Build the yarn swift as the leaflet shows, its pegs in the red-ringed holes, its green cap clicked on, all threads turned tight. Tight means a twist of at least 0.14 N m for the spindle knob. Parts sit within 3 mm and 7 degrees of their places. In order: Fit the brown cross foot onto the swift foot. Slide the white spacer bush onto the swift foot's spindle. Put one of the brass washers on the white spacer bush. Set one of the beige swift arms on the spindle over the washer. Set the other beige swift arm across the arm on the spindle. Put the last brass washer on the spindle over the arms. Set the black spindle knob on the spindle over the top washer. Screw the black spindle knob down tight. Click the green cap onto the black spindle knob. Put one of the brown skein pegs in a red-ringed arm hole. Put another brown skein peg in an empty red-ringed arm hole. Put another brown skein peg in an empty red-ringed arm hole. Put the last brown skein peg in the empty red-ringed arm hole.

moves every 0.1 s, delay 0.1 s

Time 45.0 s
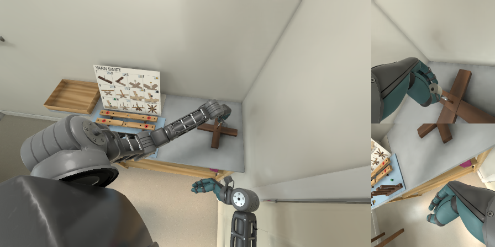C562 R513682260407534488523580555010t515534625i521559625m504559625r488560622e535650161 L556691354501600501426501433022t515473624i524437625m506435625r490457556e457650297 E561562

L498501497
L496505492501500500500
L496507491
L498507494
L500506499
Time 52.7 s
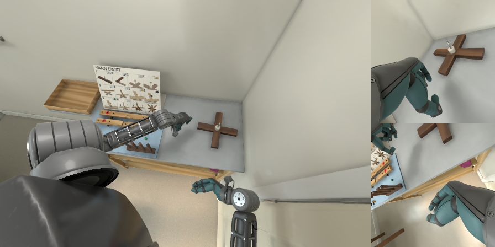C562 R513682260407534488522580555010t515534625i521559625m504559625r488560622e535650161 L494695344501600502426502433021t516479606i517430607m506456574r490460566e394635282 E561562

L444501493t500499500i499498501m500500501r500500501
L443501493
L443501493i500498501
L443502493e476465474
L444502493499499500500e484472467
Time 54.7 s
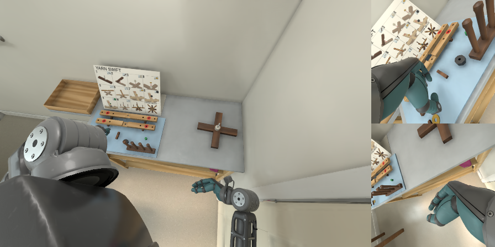C562 R513682260407534488523580555010t515534625i521559625m504559625r488560622e535650161 L374707329484599504453496412020t516477606i517429608m506456575r490459566e383610234 E561562

L471508496501492505500e498500503
L485505498500496503500e499500502
Le500500501
L500500501
hold
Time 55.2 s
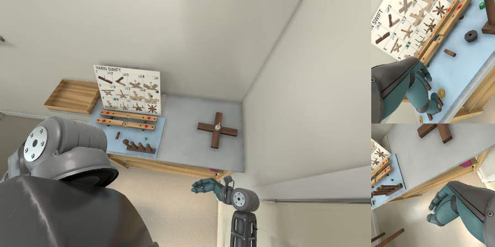C562 R513682260407534488523580555010t515534625i521559625m504559625r488560622e535650161 L364710328478597503462494408020t516477606i517429608m506456575r490459566e383610235 E561562

L500500500500499500500
L499500500500497497500
L497501500500494493500e497499503
L494501500500491489500e495498506
L493501500499490487500e496499507
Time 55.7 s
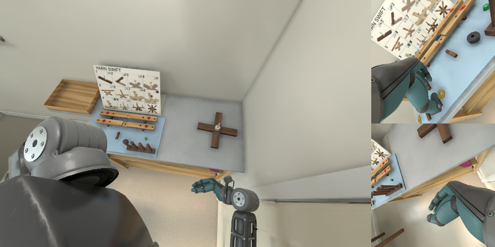C562 R513682260407534488523580555010t515534625i521559625m504559625r488560622e535650161 L363711328485599502467497406020t516477606i517429608m506456575r490459566e381610236 E561562

L494501500499491489500e498501506
L497501501500494492500e498501505
L498500500500497496500
hold
hold
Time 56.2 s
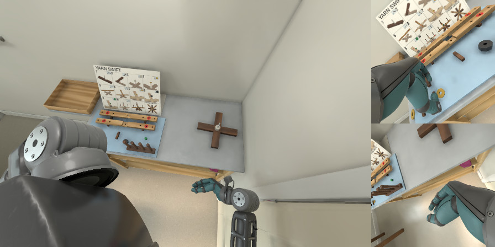C562 R513682260407534488523580555010t515534625i521559625m504559625r488560622e535650161 L361711328499600501478500403020t516477606i517429608m506456575r490459566e381610238 E561562

hold
L501513500500496500500t500499500i500502499m500500499r500500499
L500525500500493499500t501496499i501505498m500500498r500500498
L501529500500493500500t501499500i500502500m500500499r500500499
L500525501500496500500t500496499i500503499m500500499r500500499
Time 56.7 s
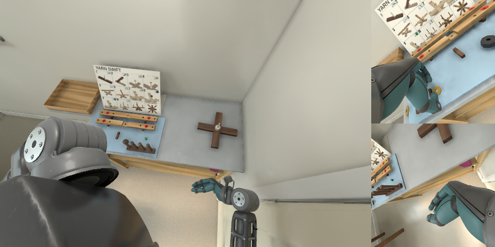C562 R513682260407534488523580555010t515534625i521559625m504559625r488560622e535650161 L362718328500600500484500401016t517475606i518432606m506456573r490459565e382613240 E561562

L500515501t500501501i499498501m500500501r500500501
hold
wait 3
L500501500i500499501
L499502500
hold
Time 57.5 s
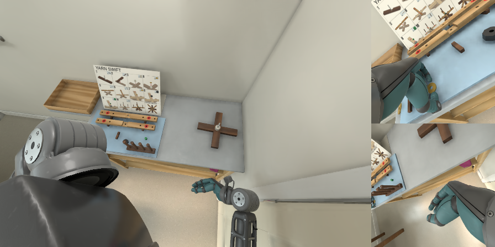C562 R513682260407534488523580555010t515534625i521559625m504559625r488560622e535650161 L362723329500600500486500401017t517476607i517431607m506456574r490459566e384618242 E561562

L500502499
Li499498501
hold
Lt500495500i500504501
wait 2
Lt500498500i500505501
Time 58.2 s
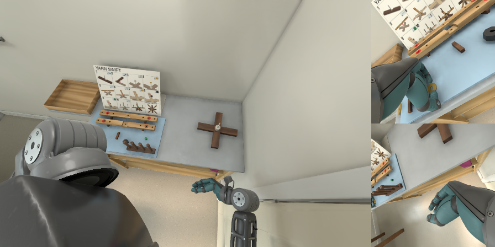C562 R513682260407534488523580555010t515534625i521559625m504559625r488560622e535650161 L362723329500600501486501401012t517472607i517434607m506456574r490459566e385619242 E561562

Lt500501500i500500501
Lt500500499i500502499r500500499
L500503498t501497498i501504498m500500497r500500497
Lt501495498i501506498
L500501499m500500497r500500497
L501495499m500500497r500500497
L501488499t500495498m500500497
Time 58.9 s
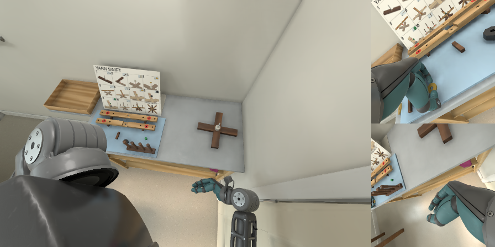C562 R513682260407534488523580555010t515534625i521559625m504559625r488560622e535650161 L362723329500600500486500401011t518472606i518435607m506456571r490459562e384618241 E561562

L499484499m500500497r500500497
L499485500
L500491500m500500497r500499497
L501496500
Lm500500497r500499498
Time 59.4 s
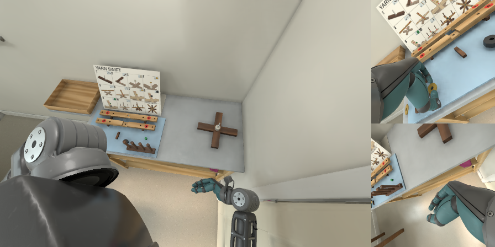C562 R513682260407534488523580555010t515534625i521559625m504559625r488560622e535650161 L362716328500600500486500401011t518472607i518435608m506456566r490459558e382613239 E561562

L500500500
hold
Lm500499499r500499499
L506500502
L518498505
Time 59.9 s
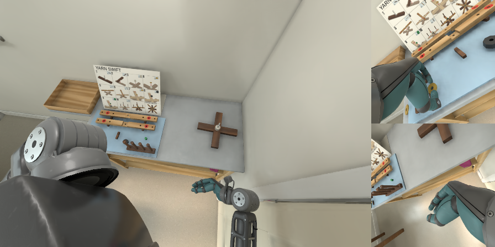C562 R513682260407534488523580555010t515534625i521559625m504559625r488560622e535650161 L362716329500600500486500401011t518472607i518435608m506455563r490457556e382613239 E561562

L532497510
L543495513500501499500e495493503
L551494515500502498500e503504499
L555495515500502498500e510515496
L554495516500502499500e511517498
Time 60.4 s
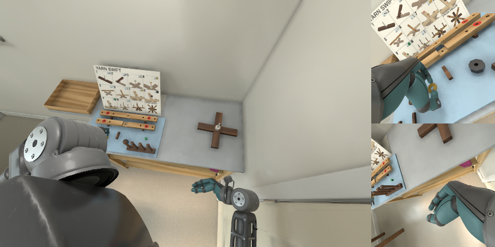C562 R513682260407534488523580555010t515534625i521559625m504559625r488560622e535650161 L385714335502600500484500401012t518472607i518435608m506455563r490457556e382613239 E561562

L552494516500501499500e510516501
L552494516500501499500e510517504
L553494516500502499500e512519506
L553494516500502499500e511519509
L553494516500501499500e514522510
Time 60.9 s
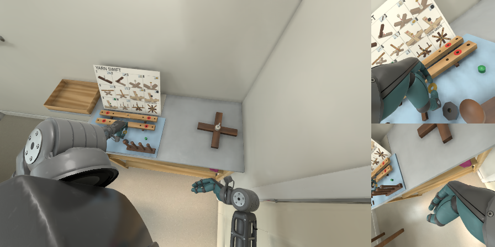C562 R513682260407534488523580555010t515534625i521559625m504559625r488560622e535650161 L413711344503600499482500402012t518472607i518435608m506455563r490457556e388623242 E561562

L553494516500501499500e520526509
L553494515500502499500e524528510
L553495515500502499500e524526513
L552495515500502499500e514520521
L553494514500502499500e503512530
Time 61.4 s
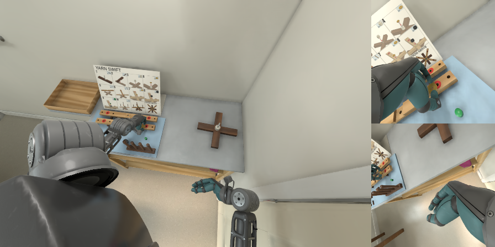C562 R513682260407534488523580555010t515534625i521559625m504559625r488560622e535650161 L441708352505600499479500402012t518472607i518435608m506455563r490457556e398636249 E561562

L553494511500502499500e497508535
L554494508e498506538
L554494504499501499500e502507538
L554493502499502498500e513512529
L554494501e525517519
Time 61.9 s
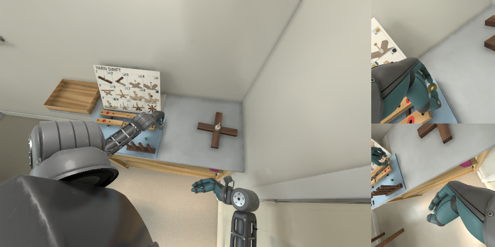C562 R513682260407534488523580555010t515534625i521559625m504559625r488560622e535650161 L470705356506600498477500403012t518472607i518435608m506455563r490457556e400640267 E561562

L555494499500502499500e528517519
L555493499500502499500t498495498e529516520
L554493499500502499500e528514523
L554494499e532513522
L555494499500501499500t500497498e537512518
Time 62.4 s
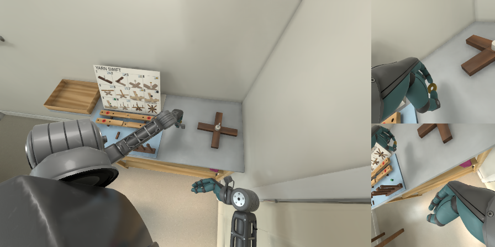C562 R513682260407534488523580555010t515534625i521559625m504559625r488560622e535650161 L496702355508600498474500403011t516472607i518435608m506455563r490457556e412647275 E561562

L555493499500502498500t501498498i501504498r500500501
L555493499t501499499m500500502r500501502
L554493499500502499500t500499499m500501503r500501503e540506517
L555493498i500503499m500501503e537501524
L553493499500501499500m500500502r500500502e538499523
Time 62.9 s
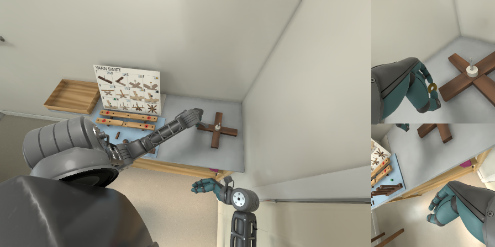C562 R513682260407534488523580555010t515534625i521559625m504559625r488560622e535650161 L529698354510599497471500404011t517472607i518435608m506456566r490458559e437653287 E561562

L553494500500502499500
L553494499499502498500i501504499e541496517
L544497498e532493519
L529503500t500497498i501504498r500500499e522494513
L516506500500501500500i501505497m500500499
